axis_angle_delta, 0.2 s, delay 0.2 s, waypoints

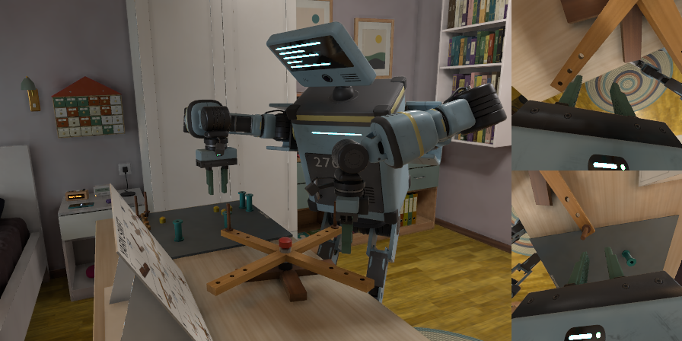R 504 -227 188, 2 -1 -100, 86 -51 2, 30. L 528 179 115, 0 -1 -100, -96 -28 1, 52. Base. Camera 1341 469 482, -81 -54 -22, -55 84 -3

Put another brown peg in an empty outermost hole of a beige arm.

right position: -0.3 -5.3 0.9; rotation: 0.10 0.99 0.07 0.3
left position: -3.3 -3.5 0.1; rotation: 0.00 0.00 1.00 17.0
base: 0.0 0.0 0.0
